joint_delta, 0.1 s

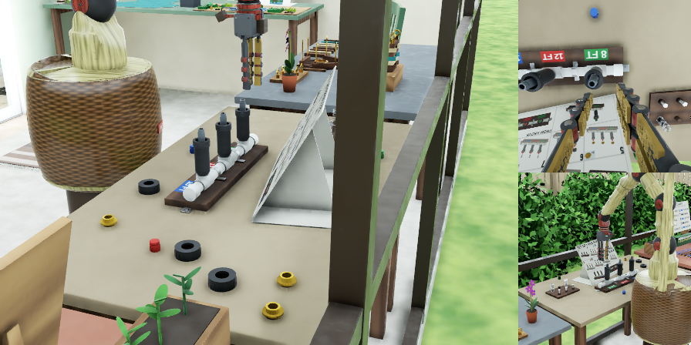R joints 19 4 34 101 0 41 -3, 494 -162 223, 0 0 -100, 28 96 0, 38. Torso joints 274. Base. Camera 651 -1793 633, -8 92 -38, 100 8 -1

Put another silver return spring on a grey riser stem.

R449529487464501523549503 B500500500
